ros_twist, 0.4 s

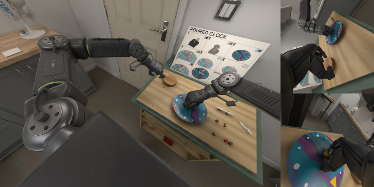R 475 -27 43, 0 1 -100, -64 77 1, 15, tips 14 20 90, 14 59 91, 5 37 62, -8 34 56, -18 33 50. L 493 204 121, 33 0 -95, -17 98 -6, 18, tips 14 -18 90, 14 -61 91, 5 -37 62, -8 -34 55, -18 -33 50. Base. Camera 114 45 500, 48 35 -80, 59 -81 0

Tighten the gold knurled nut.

right_twist: {linear: {x: 0.001, y: -0.001, z: 0.000}, angular: {x: -0.01, y: 0.00, z: -0.51}}
right_gripper: {position: 0.014}
right_thumb: {thumb_x: 0.000, thumb_y: -0.006, thumb_z: 0.000}
right_index: {index_x: 0.002, index_y: -0.013, index_z: 0.000}
right_middle: {middle_x: 0.000, middle_y: 0.000, middle_z: 0.000}
right_ring: {ring_x: 0.000, ring_y: 0.000, ring_z: 0.000}
right_little: {little_x: 0.000, little_y: 0.000, little_z: 0.000}
left_twist: {linear: {x: 0.000, y: 0.000, z: 0.000}, angular: {x: 0.00, y: 0.00, z: 0.00}}
left_gripper: {position: 0.018}
left_thumb: {thumb_x: 0.000, thumb_y: 0.000, thumb_z: 0.000}
left_index: {index_x: 0.000, index_y: 0.000, index_z: 0.000}
left_middle: {middle_x: 0.000, middle_y: 0.000, middle_z: 0.000}
left_ring: {ring_x: 0.000, ring_y: 0.000, ring_z: 0.000}
left_little: {little_x: 0.000, little_y: 0.000, little_z: 0.000}
cmd_vel: {linear: {x: 0.000, y: 0.000}, angular: {z: 0.000}}
